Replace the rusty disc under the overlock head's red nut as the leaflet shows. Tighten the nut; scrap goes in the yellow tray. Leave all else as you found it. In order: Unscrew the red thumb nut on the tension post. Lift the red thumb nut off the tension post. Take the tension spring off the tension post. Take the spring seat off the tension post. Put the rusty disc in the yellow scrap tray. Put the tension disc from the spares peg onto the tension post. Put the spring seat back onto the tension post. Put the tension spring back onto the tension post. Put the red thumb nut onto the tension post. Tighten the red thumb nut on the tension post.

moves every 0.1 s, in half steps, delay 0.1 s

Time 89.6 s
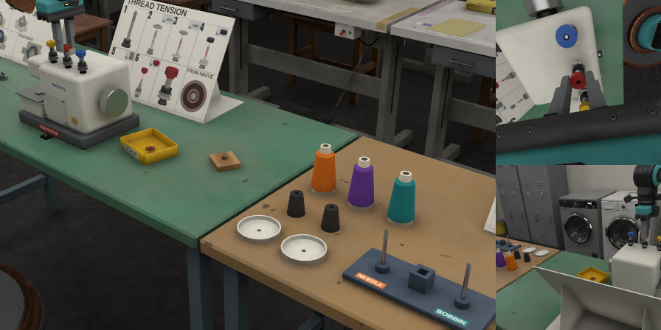C528 R385646676500600500429500429023

R498498498500628500500
R498498498500628500500
R498498498500628500500
R498498498500628500500
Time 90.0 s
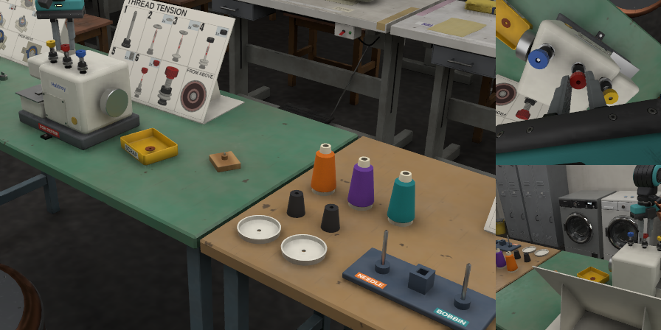C528 R385646676500600500400500501023

R498498498500628498500
R498498498500628498500
R498498498500628498500
R498498498500628498500
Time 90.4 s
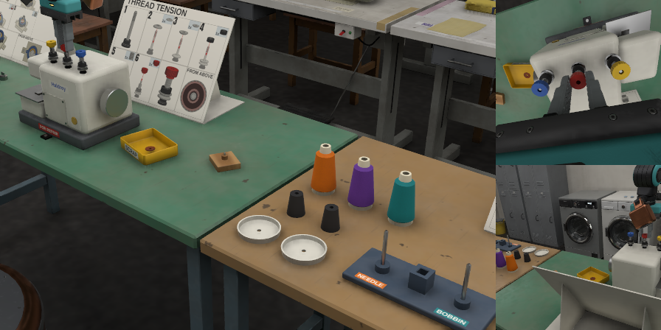C528 R385646676500600500431500572023

R498498498500628498500
R498498498500628498500
R498498498500628500500
R498498498500628500500
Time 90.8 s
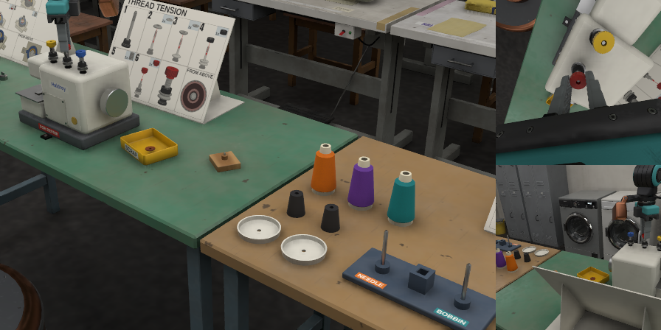C528 R385646676500600500504500600023

R498498498500628500500
R498498498500628500500
R498498498500628500500
R498498498500628500500
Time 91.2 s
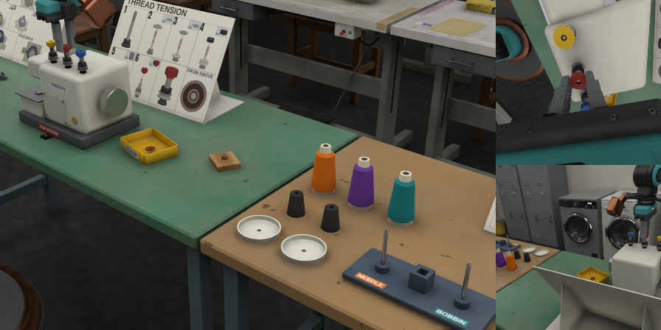C528 R385646676500600500574500567023

R498498498500628500500
R498498498500628500500
R498498498500626500500
R498498498500606500500
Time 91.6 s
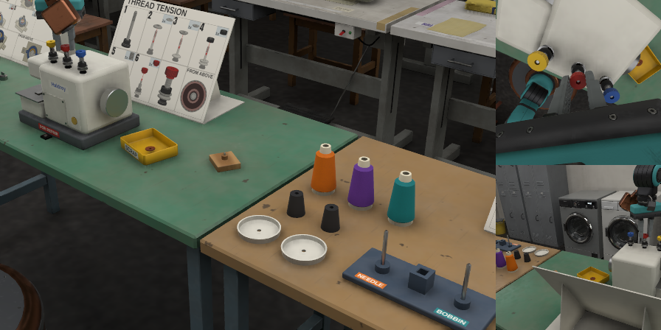C528 R385646676500600500600500494023

R498498498500582500500
R498498498500546500500
hold
R498498498500504500500
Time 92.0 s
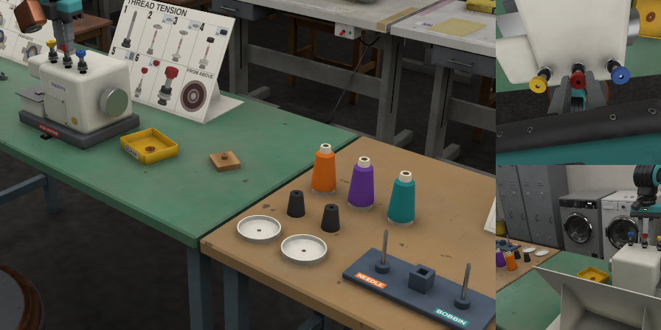C528 R385646676500600500582500442023

hold
hold
R498498498500478500510
R498498498500452500500
R498498498500418500500
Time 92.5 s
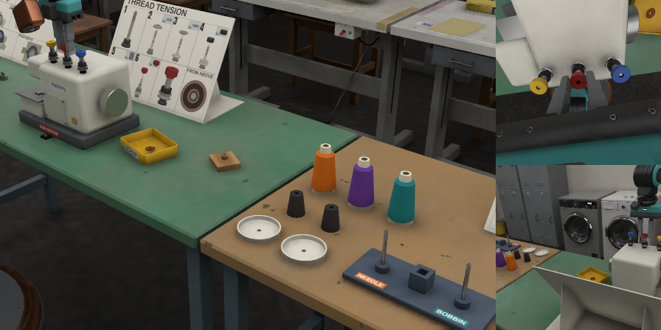C528 R385646676500600500582500443033

R500498498500392500500
R500498498500376500500
R498498498500372500500
R498498498500372498500
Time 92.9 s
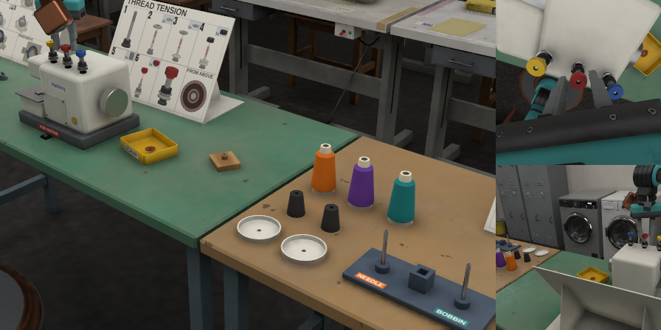C528 R385646676500600500600500499033

R498498498500372498500
R500498498500372498500
R498498498500372500500
R498498498500372500500
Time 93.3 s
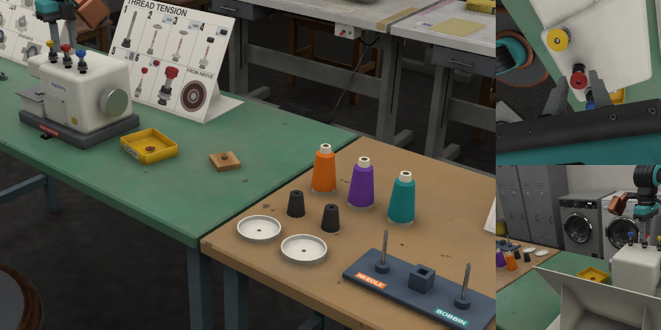C528 R385646676500600500571500571033

R498498498502372500500
R500498498502372500500
R500498498502372500500
R498498498500372500500
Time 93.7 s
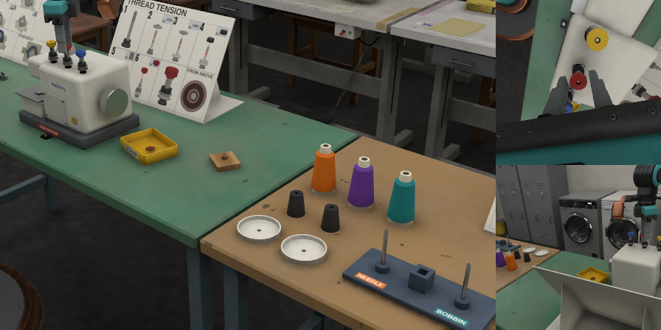C528 R385646676500600500499500600033

R498498498500372500500
R498496498500372500500
R500496498500372500500
R500498498500372500500
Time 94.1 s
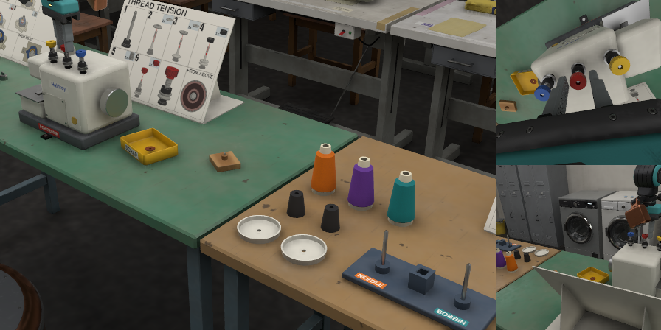C528 R385646676500600499435501576033

R500498498500372502500
R498498498500372502500
R498498498500372502500
R498498498500372500500
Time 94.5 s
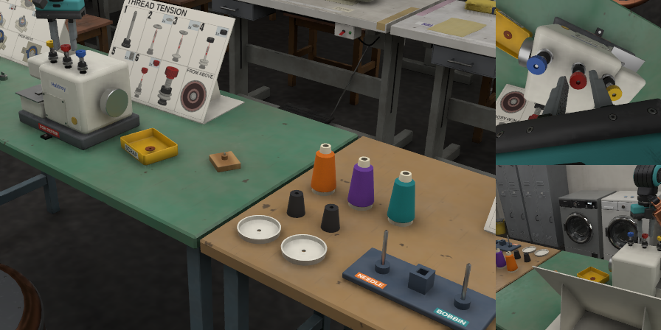C528 R385646676500600500400500496033

R500498498500372500500
R500498498500372500500
R500498498500376502500
R498498498498394500500
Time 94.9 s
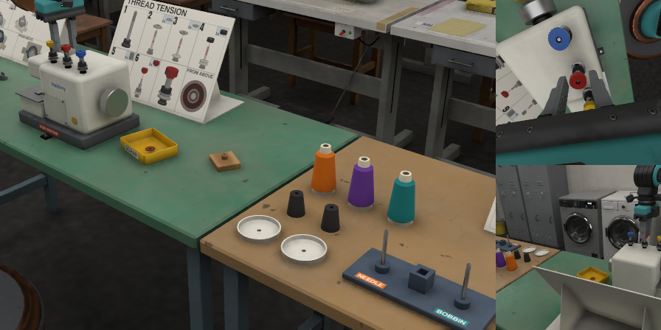C528 R385646676501600500433501426033

R498498500498422500467
R498498500500474500500
R498498498500526500500
R498498498500578500500
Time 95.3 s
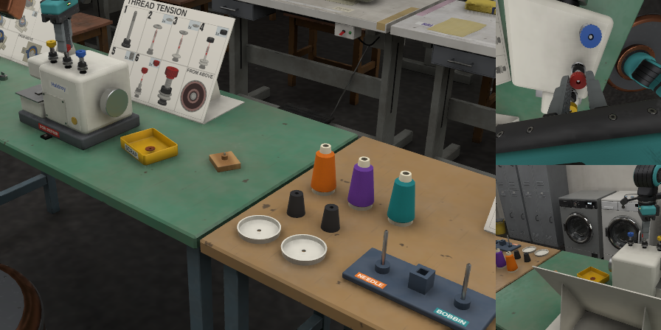C528 R385646677500600500478500402023

R498498498500608500500
R498498498500624500500
R498498498500628500500
R498498498500628500500
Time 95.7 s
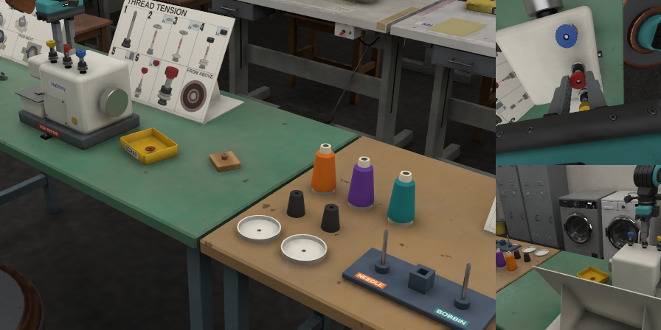C528 R385646677500600500437500423023

R498498498500628500500
R498498498500628500500
R498498498500628500500
R498498498500628500500
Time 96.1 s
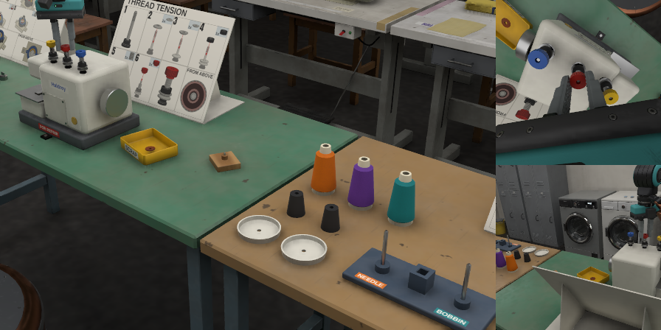C528 R385646677500600500400500501023

R498498498500628500500
R498498498500628500500
R498498498500628498500
R498498498500628498500
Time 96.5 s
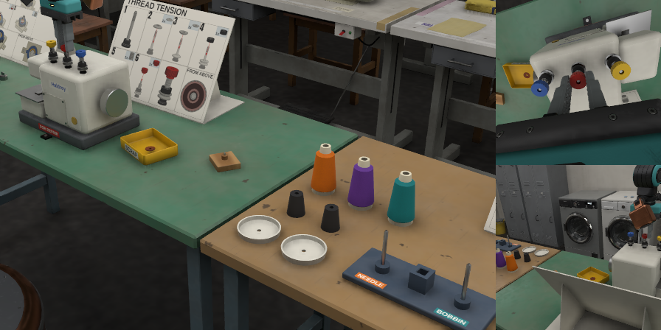C528 R385646677500600500431500572023

R498498498500628498500
R498498498500628498500
R498498498500628500500
R498498498500628500500
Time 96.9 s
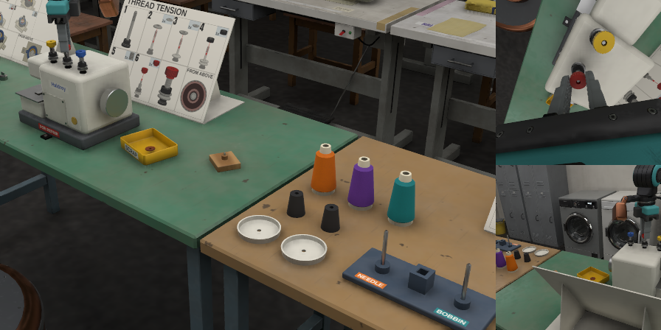C528 R385646676500600500504500600023

R498498498500628500500
R498498498500628500500
R498498498500630500500
R498498498500628500500
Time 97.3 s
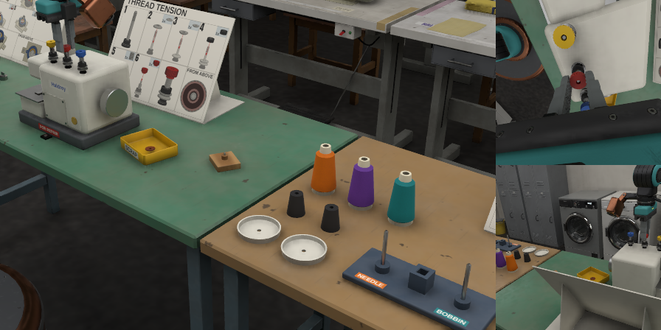C528 R385646676500600500574500567023

R498498498500628500500
R498498498500628500500
R498498498500626500500
R498498498500606500500
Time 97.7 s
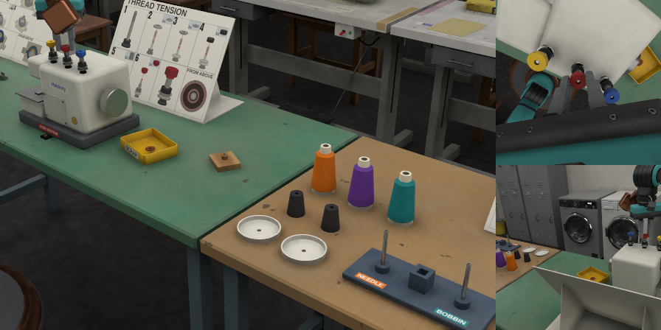C528 R385646676500600500600500504023

R498498498500580500500
R498498498500546500500
R498498498500522500500
hold
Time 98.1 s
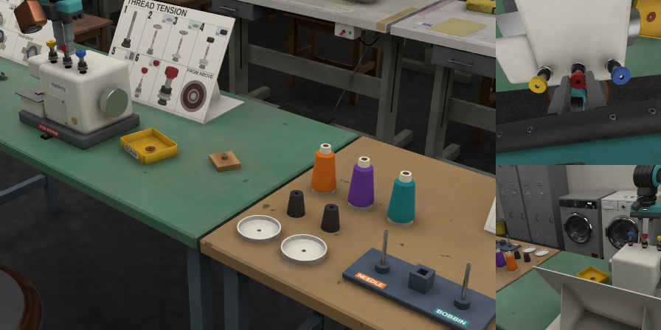C528 R385646676500600500583500445023

hold
hold
R498498498500478500510
R498498498500452500500
R498498498500416500500
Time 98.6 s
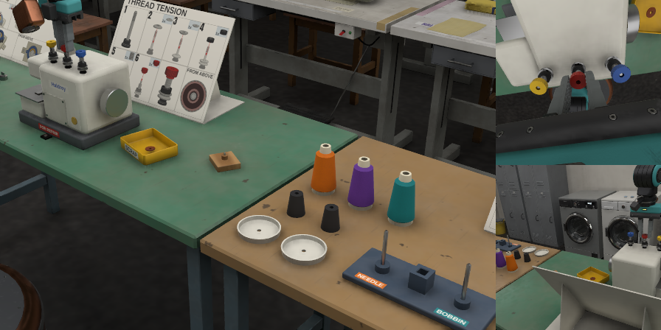C528 R385646676500600500582500442028

R500498500500392500500
R500498500500376500500
R500498498500372500500
R498498498500372498500
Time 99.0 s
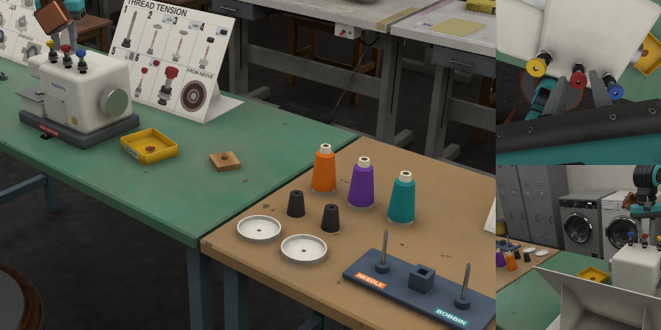C528 R385646677500600500600500499033

R498498498500372498500
R498498498502372498500
R498498498500372500500
R498498498500372500500
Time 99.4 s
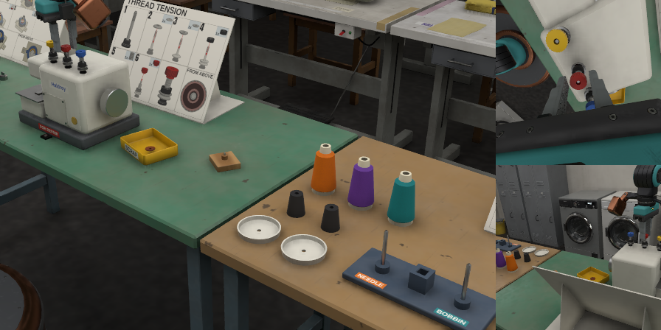C528 R385646677500600500571500571033

R498498498500372500500
R500498498502372500500
R500496498502372500500
R498498498502372500500
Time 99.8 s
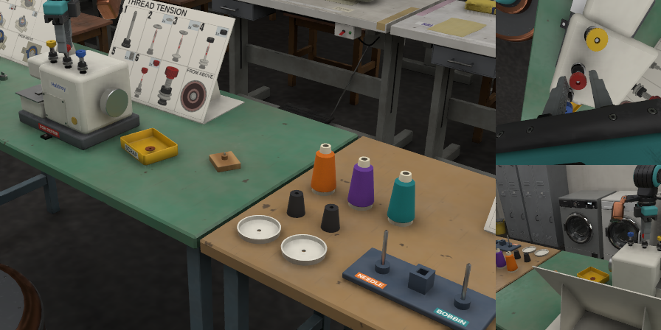C528 R385646677500600499499501600033

R498498498500372500500
R498498498500372500500
R500498498500372500500
R500498498500372502500
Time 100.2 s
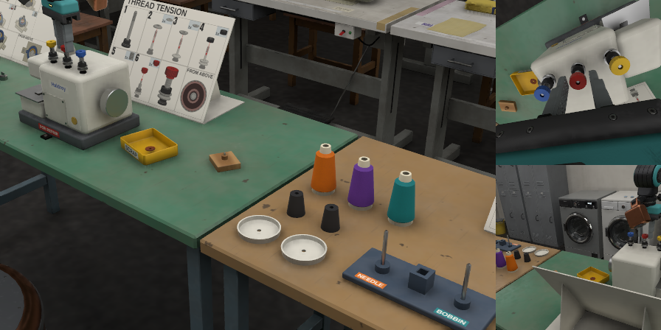C528 R385646677500600500428501569033

R500498498500372502500
R498498498500372502500
R498498498500372500500
R498498498500372500500
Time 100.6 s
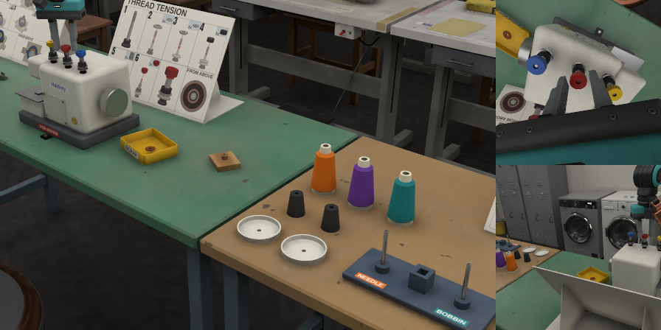C528 R385646677500600500400500496033

R500498498500372500500
R500498498500372502500
R500498498500376500500
R498498498500394500500
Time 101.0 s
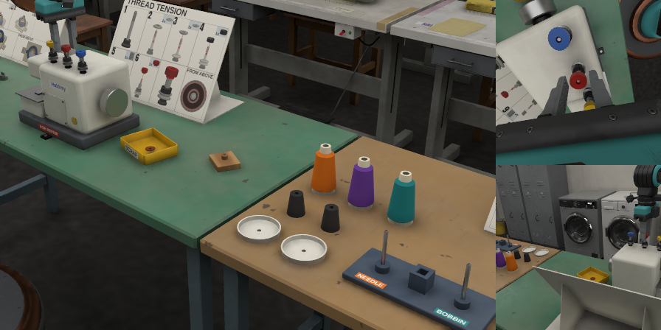C528 R385646677500600500426500433033

R498498498500422500467
R498498498498476500500
R500498498498526500500
R500498498500578500500
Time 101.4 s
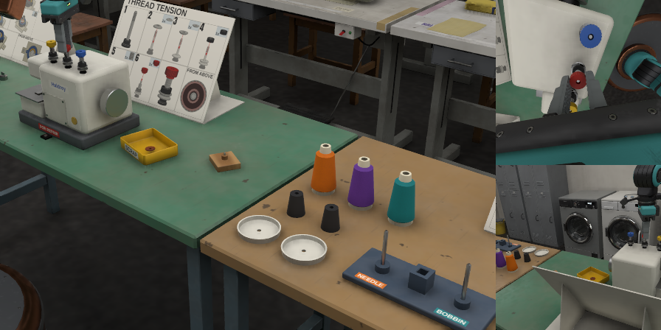C528 R385646677500600500478501402023

R500498498500608500500
R500498498500624500500
R500498498500628500500
R500498498500628500500
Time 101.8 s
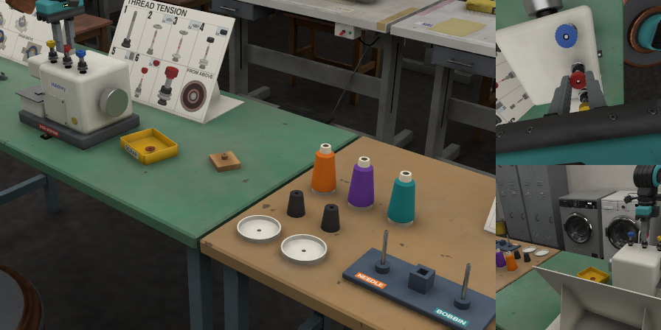C528 R385646677500600500429500430022

R498498498500628500500
R498498498500628500500
R498498498500628500500
R498498498500628500500
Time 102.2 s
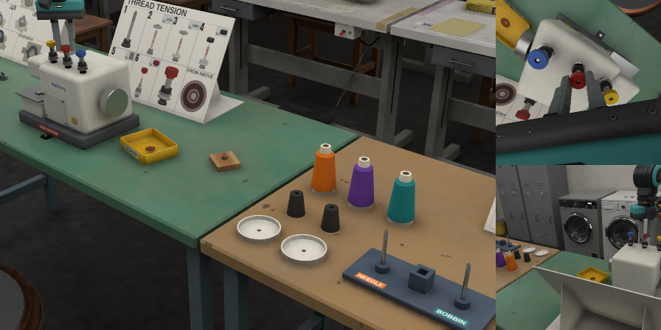C528 R385646677500600500400500501022

R498498498500628500500
R498498498500628500500
R498498498500628500500
R498498498500628500500
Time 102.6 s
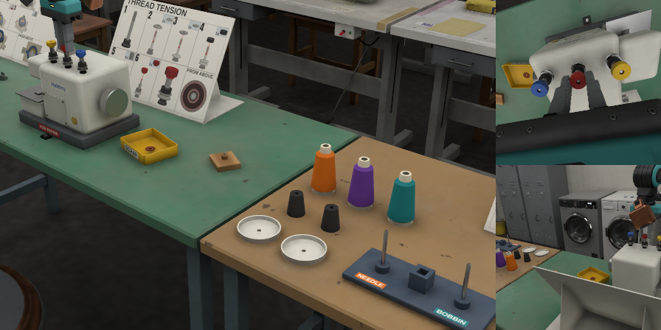C528 R385646677500600500431500573022

R498498498500628500500
R498498498500628500500
R498498498500628500500
R498498498500628500500
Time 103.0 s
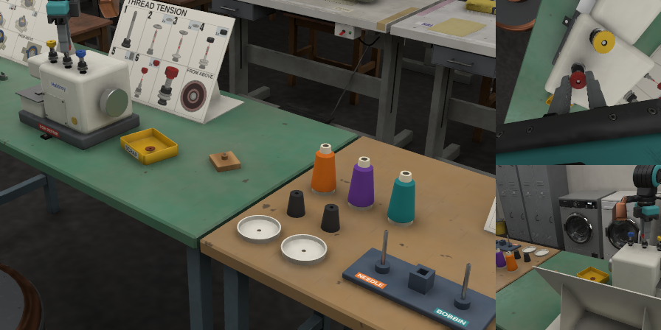C528 R385646676500600500504500600022

R498498498500628500500
R498498498500628500500
R498498498500630500500
R498498500500630500500
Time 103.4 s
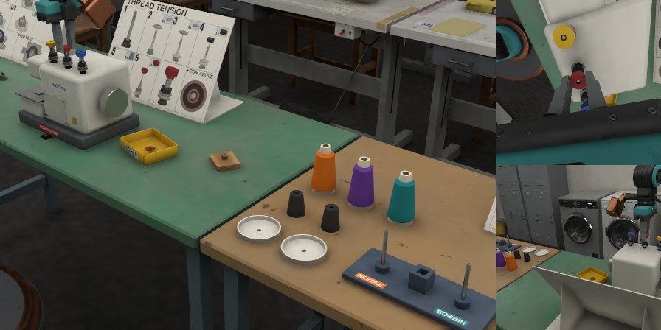C528 R385646676500600500574500567022

R498498500500628500500
R498498500500628500500
R498498500500624500500
R498498500500606500500
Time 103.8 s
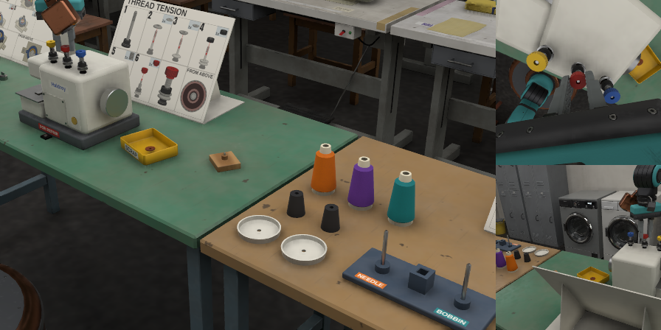C528 R385646676500600500600500493022

R498498500500580500500
R498498500500546500500
R498498500500522500500
hold
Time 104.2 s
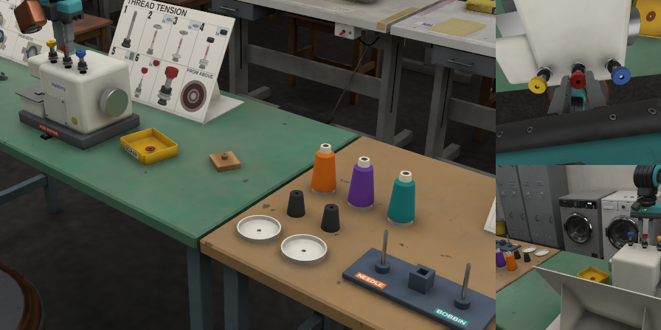C528 R385646676500600500582500442022

hold
hold
R498498498500500500500
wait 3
R498498500500476500511
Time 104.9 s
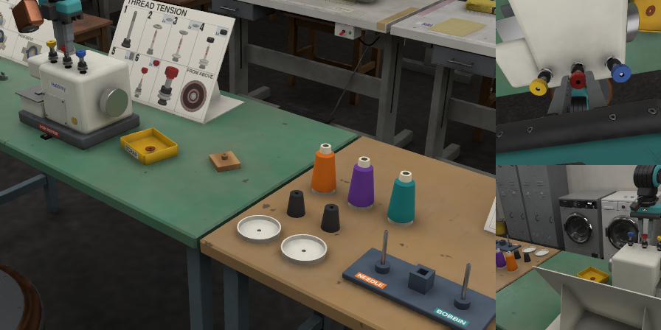C528 R385646676500600499580500440022

R498498500500450500500
R500498500500416500500
R500498498500394500500
R500498498500378500500
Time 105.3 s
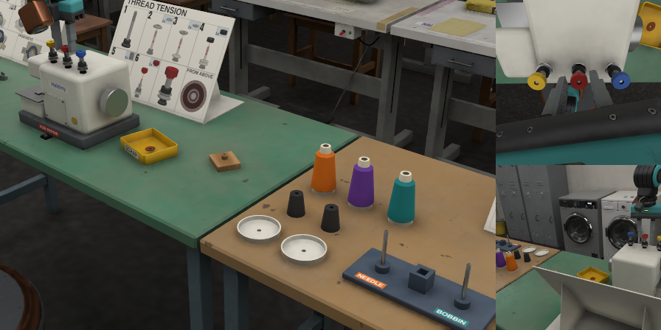C528 R385646677500600499589500455033

R498498498500374500500
R498498498500374500500
R498498498502374500500
R498498498502374500500
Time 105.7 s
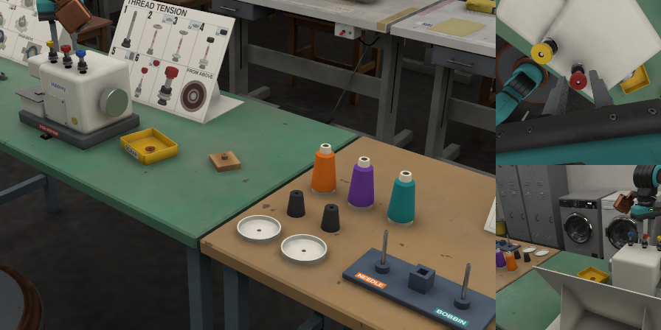C528 R385646677500600499593500536033

R498496498502374500500
R498496498500374500500
R500498498500374500500
R500498498500374500500
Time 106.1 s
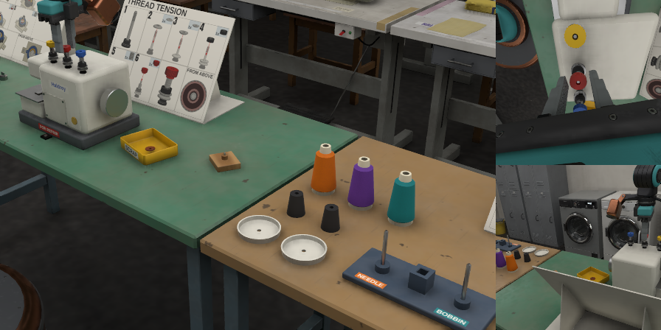C528 R385646677500600500540500591033

R500498498502374500500
R498498498502372500500
R498498498502372500500
R498498498500374500500
